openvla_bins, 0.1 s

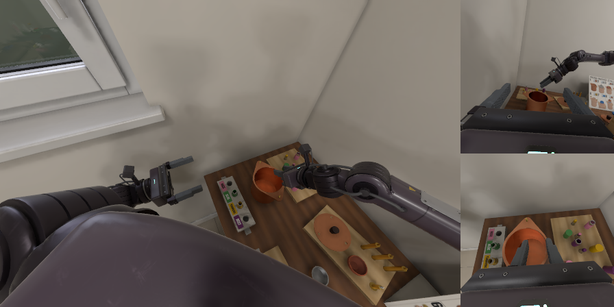R 199 66 595, -26 -3 96, 92 -31 24, 35. L -113 60 471, 92 -33 20, 38 66 -65, 110. Base. Camera 698, 0 -60 -80

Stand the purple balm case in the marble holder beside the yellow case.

142 125 138 128 128 127 81 128 128 128 128 128 128 255 128 128 128
